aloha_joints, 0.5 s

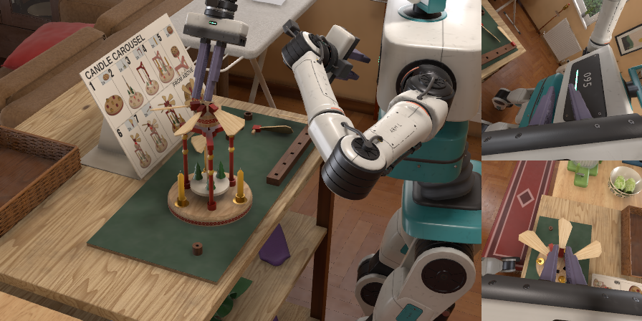R joints 130 -3 -125 68 -23 52 147, 513 146 308, 11 48 -87, 98 -19 2, 16. L joints 99 72 -76 138 -23 60 17, 192 57 365, -37 -81 -46, -47 -26 84, 32. Torso joints 364. Base. Camera 119 1633 1109, 17 -83 -53, -98 -20 0
[1.728, 1.256, -1.327, 2.410, -0.407, 1.041, 0.302, 0.25, 2.270, -0.056, -2.184, 1.193, -0.407, 0.907, 2.569, 0.12, 0.364, 0.000, 0.000, 0.000]

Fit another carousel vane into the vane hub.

[1.727, 1.257, -1.327, 2.409, -0.407, 1.041, 0.301, 0.25, 2.270, 0.099, -2.095, 1.340, -0.549, 0.991, 2.113, 0.22, 0.364, 0.000, 0.000, 0.000]
